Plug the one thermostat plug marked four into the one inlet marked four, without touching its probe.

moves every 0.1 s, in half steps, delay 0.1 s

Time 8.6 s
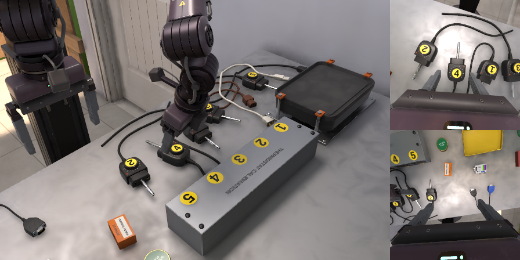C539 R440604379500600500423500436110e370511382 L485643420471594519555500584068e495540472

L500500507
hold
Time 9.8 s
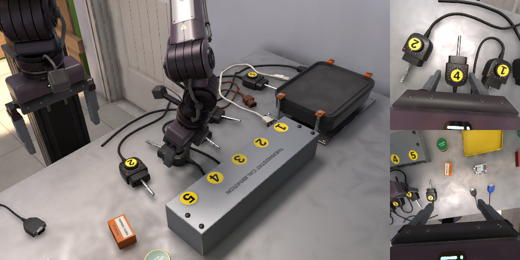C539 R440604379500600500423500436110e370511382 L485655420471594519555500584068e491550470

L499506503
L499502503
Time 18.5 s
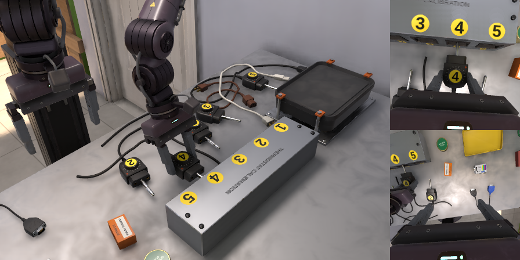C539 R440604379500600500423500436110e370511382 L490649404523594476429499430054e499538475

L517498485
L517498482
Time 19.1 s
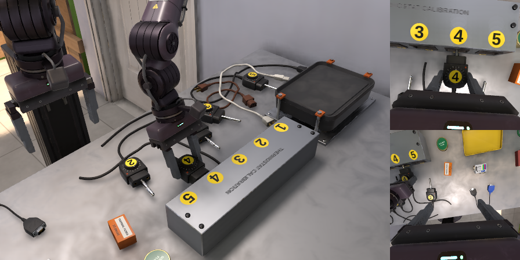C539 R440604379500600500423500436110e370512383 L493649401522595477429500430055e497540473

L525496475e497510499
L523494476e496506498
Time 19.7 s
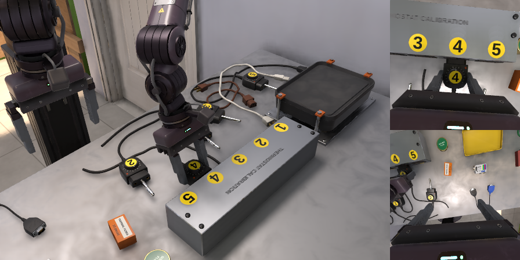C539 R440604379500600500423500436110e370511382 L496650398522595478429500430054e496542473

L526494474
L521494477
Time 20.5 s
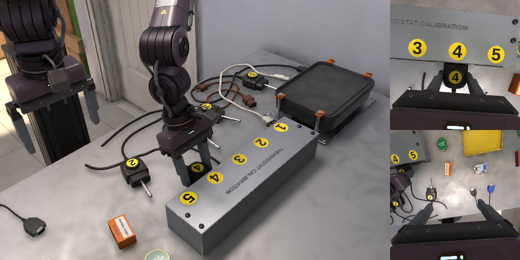C539 R440604379500600500423500436110e370511382 L498650396522595478429500430054e495542472

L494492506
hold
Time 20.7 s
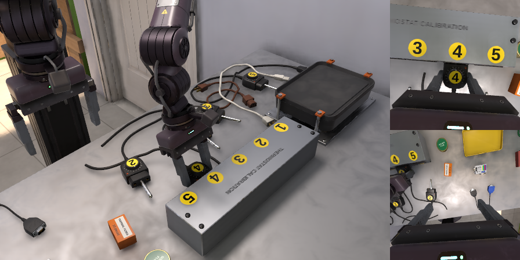C539 R441604378500600500423500436110e370511382 L498650396523595476429500430054e497542473

hold
L497494502497500499514
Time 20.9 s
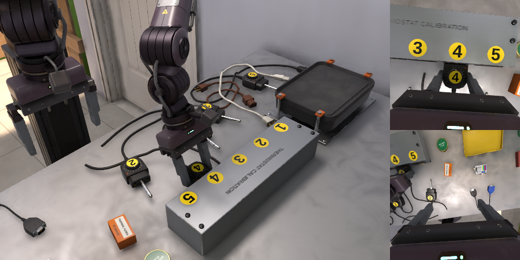C539 R441604379500600500423500436110e370511382 L498650396523594476429500430054e497542473

L497490502
L496478505
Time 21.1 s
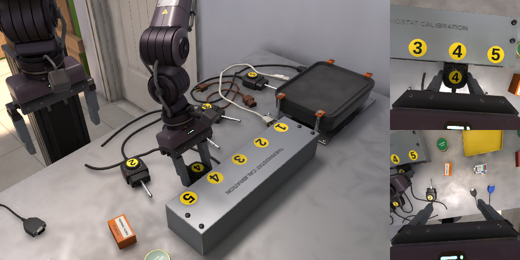C539 R440604379500600500423500436110e370511382 L498649396523594476429499430058e497542473

L494460509
L489444516
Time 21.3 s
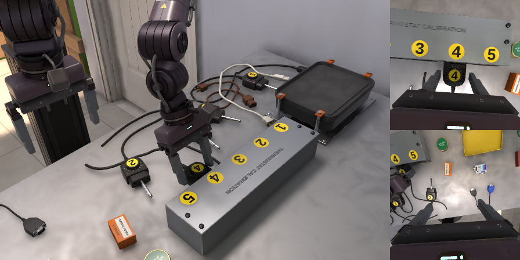C539 R440604379500600500423500436110e370511382 L497646397523594475429499430068e497540474

L480426522
L474422530
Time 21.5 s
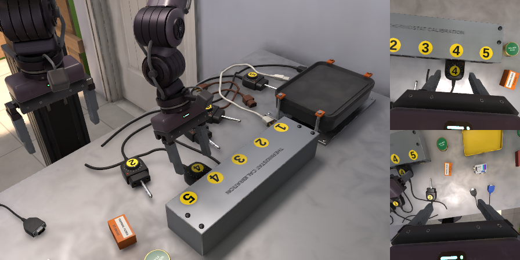C539 R440604379500600500423500436110e370511382 L495636399523594475429499430068e501534477

L468430536e513450518
L472450531
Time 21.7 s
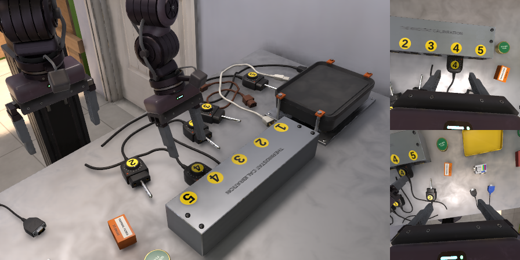C539 R440604379500600500423500436110e370511382 L493630402523594475429499430068e502531479

L480470522502500499500
L490488511
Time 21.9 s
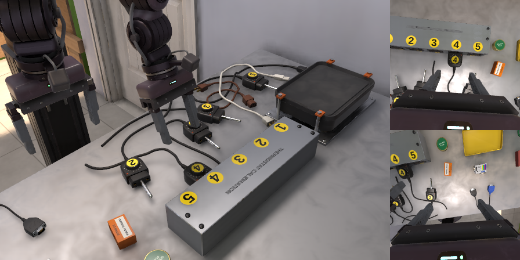C539 R440604379500600500423500436110e370511382 L490625405523594475429499430068e503526481

hold
hold
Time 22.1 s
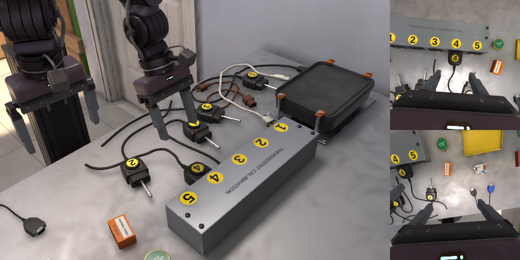C539 R440604379500600500423500436110e370511382 L489624405524594475429499430068e503525481

hold
hold
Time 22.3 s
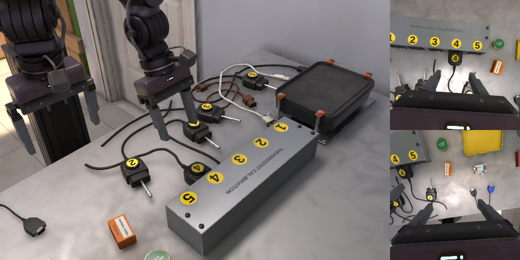C539 R440604379500600500423500436110e370511382 L489624405524594475429499430068e503525481

hold
L499500503
hold
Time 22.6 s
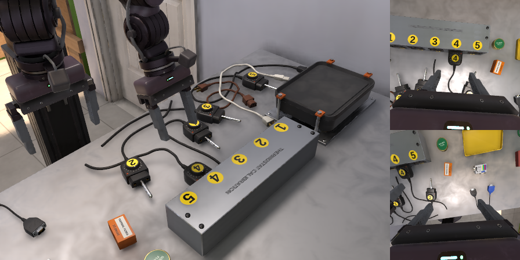C539 R440604379500600500423500436110e370511382 L489624405524594475429499430068e503525481

hold
hold
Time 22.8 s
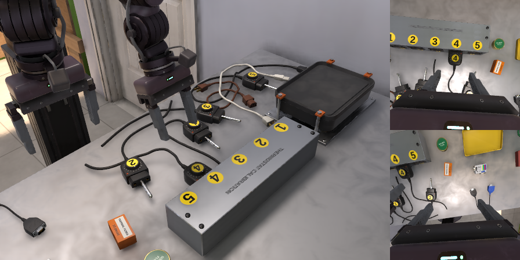C539 R440604379500600500423500436110e370511382 L489624405524594475429499430068e503525481

hold
hold
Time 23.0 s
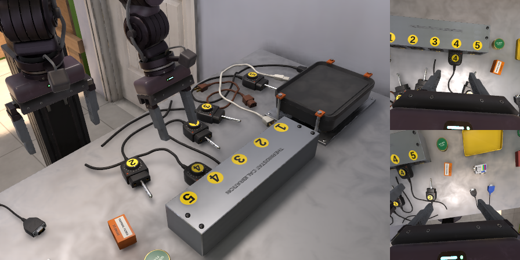C539 R440604379500600500423500436110e370511382 L489624405524594475429499430068e503525481

hold
hold
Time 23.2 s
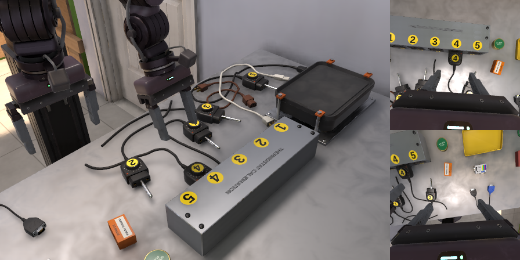C539 R440604379500600500423500436110e370511382 L489624405524594475429499430068e503525481

done
